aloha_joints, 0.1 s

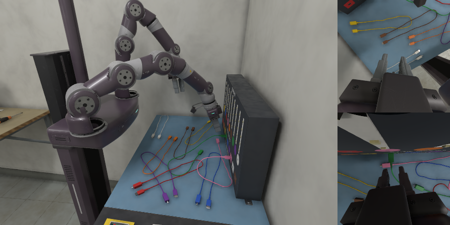R joints -39 63 4 61 -19 37 44, 552 149 100, 33 1 -94, 15 -99 4, 26. L joints 30 5 6 131 23 36 -90, 340 290 256, 18 -16 -97, -68 -74 0, 30. Torso joints 732. Base. Camera 464 -731 562, -17 90 -40, 98 17 -3
[0.515, 0.085, 0.102, 2.278, 0.396, 0.632, -1.576, 0.32, -0.674, 1.108, 0.069, 1.072, -0.330, 0.642, 0.762, 0.27, 0.732, 0.000, 0.000, 0.000]

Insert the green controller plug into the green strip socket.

[0.515, 0.084, 0.102, 2.279, 0.395, 0.632, -1.576, 0.32, -0.643, 1.032, 0.092, 1.175, -0.229, 0.635, 0.525, 0.27, 0.732, 0.000, 0.000, 0.000]
